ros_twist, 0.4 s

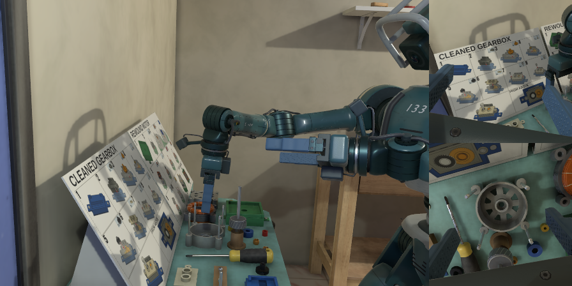R 584 -36 112, 8 -1 -100, -14 -99 0, 106. L 476 220 297, 89 -45 -7, -44 -81 -38, 110. Base. Camera 670 921 453, -10 -98 -20, -99 9 4

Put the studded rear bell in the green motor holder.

right_twist: {linear: {x: 0.002, y: 0.000, z: -0.101}, angular: {x: 0.00, y: 0.00, z: 0.00}}
right_gripper: {position: 0.106}
left_twist: {linear: {x: 0.000, y: 0.000, z: 0.000}, angular: {x: 0.00, y: 0.00, z: 0.00}}
left_gripper: {position: 0.110}
cmd_vel: {linear: {x: 0.000, y: 0.000}, angular: {z: 0.000}}
